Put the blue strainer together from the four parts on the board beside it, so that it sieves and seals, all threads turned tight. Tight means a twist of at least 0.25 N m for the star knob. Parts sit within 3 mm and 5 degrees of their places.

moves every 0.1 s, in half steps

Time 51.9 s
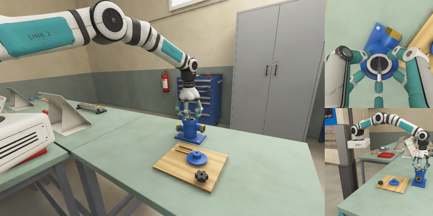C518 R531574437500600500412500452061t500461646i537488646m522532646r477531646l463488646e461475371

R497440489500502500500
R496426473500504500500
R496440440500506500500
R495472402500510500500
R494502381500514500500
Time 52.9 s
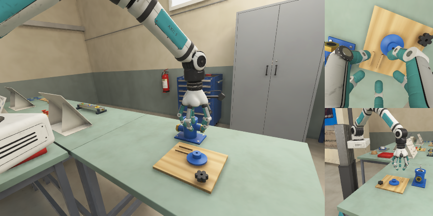C518 R529572392500600501405501468062t500461646i537488646m523532646r477531646l463488646e460447350

R496570435500512500500
R497556462499510501500
R496536482
R497514491499502499500
hold
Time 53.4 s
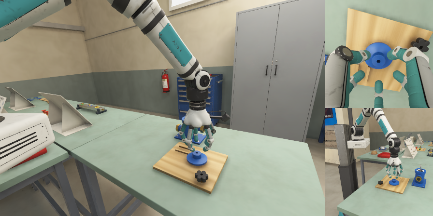C518 R529585382500600500403500475062t500461646i537488646m523532646r477531646l463488646e464452348

hold
hold
R496512501t500503500i497501500m499498500r502498500l503501500
R494528503t500504500i495501500m497495500r503497500l504501500
R494534503t500504500m498497500r503497500
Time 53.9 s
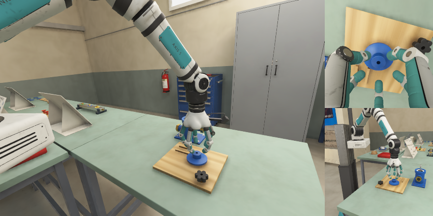C518 R528588382500600500403500476058t500463646i535489647m522530646r478530646l465489646e465453349

R494532500t500504500i495501500m498497500r502497500l504501500
R496528498t500504500i495502500m498497500r502496500l504501500
R497524497t500504500r502496500l504501500
R499512499m498497500r502497500l503501500
Rt500502499i496501498m498497499r502497499l504501499
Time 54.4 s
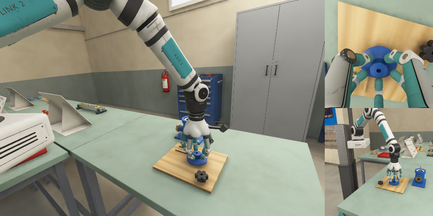C518 R528596383500600500403500476047t500469646i529491647m519526646r482525646l470490646e467458350

Rt500501500i499500500m500500501r501500500l501500500
Ri498500500m499499500r501499500l501501500
Rt500499501i501500501m500500501r500500501l500500501
Rt500503500i497501500m498497500r502497500l503501500
Rt500504500i496502500m497496500r502497500l504501500
Rt500505500m497496500r503496500l505502500
Rt500504500i496501500m497496500r503496500l504502500
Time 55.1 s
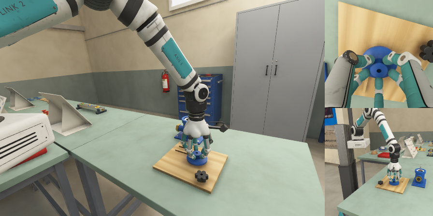C518 R528596383500600500403500476037t500473646i524492646m516522647r484522646l475492646e467458350

Rt500504500i496501500m497496500r503496500l504502500
Rt500504500i500499500m497496500r500499500l505501500
Rt500504500m500499500l500499500
Rt500503498i494502497m497495497r504495497l505502497
Rt500507496i487505494m493490494r508489494l511504494
R496494498500498500500t500510494i484506492m490486491r511485491l516506491
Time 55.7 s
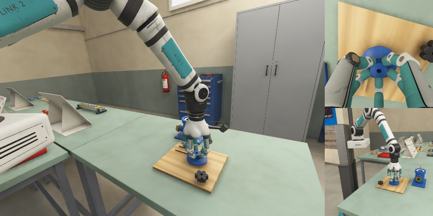C518 R528596383500600500403500475031t500477646i522492646m514519646r486519646l478493646e467458350

R496474498501496499500r510486492l515505492
R497448500501496499500i486505493
R498418507500492500500
R500394520500490500500l514506493
R500388544500488500500
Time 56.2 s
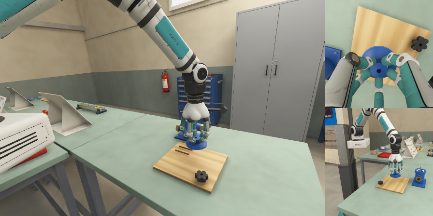C518 R528576386501600501405501469030t500478646i522492646m514519646r486519646l478493646e462448348

R500398566499488501500
R502414586499488501500
R503428602500488500500
R503446610500488500500
R502462615500488500500
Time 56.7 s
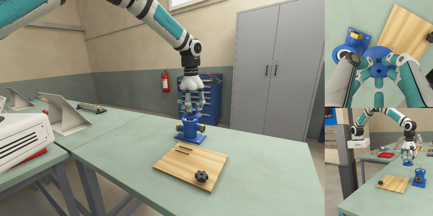C518 R529557413500600499409500458030t500478646i522492646m514519646r486519646l478493646e456448356

R503480613503488500500
R503492608503490500500
R502498584501492499500
R500500555501494499500
R498498524
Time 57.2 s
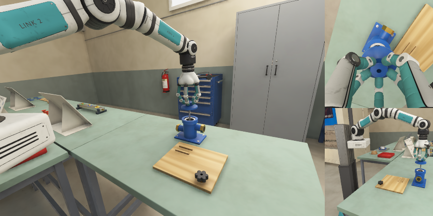C518 R530556436500600500413500451030t500478646i522492646m514519646r486519646l478493646e458464369

R498496504
Ri486506493m490488492r508487492l513507493
hold
hold
R499502499499500501500
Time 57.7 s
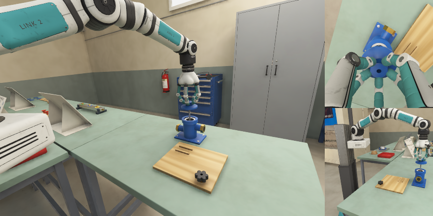C518 R530556436500600500413500451030t500478646i522493646m513519646r486519646l478493646e458465369

R499504499
R499506499
R499502499
R497502497
R497504497
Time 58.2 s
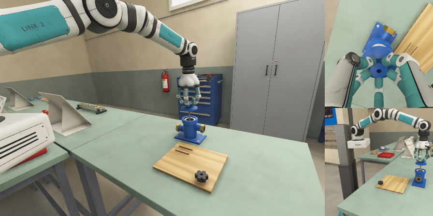C518 R530559436500600500413500451030t500478646i522493646m513519646r486519646l478493646e459467369

R499506499
R497506500
hold
R497498497
R497496497
hold
R497498497
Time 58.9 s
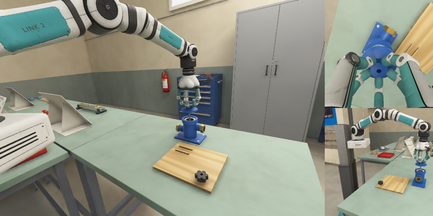C518 R531560437500600500413500451030t500478646i522493646m513519646r486519646l478493646e459468370

R497514497
R499530499m491487492l513508493
R499538499
R499538499
R497530497
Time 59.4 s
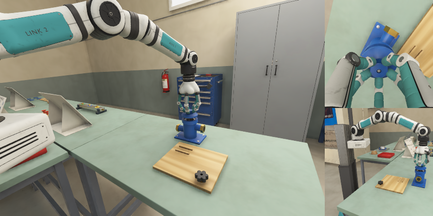C518 R531569437499600500413499451030t500478646i522493646m513519646r486519646l478493646e460472371

R496520498
R496510498
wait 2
Rt500506497i490504495m493490494r507490495l510506495
Rt500502499i496501498m497497498r502496498l504502498
Rt500499500i501500500m500501500r499500500l499500500
R499494499
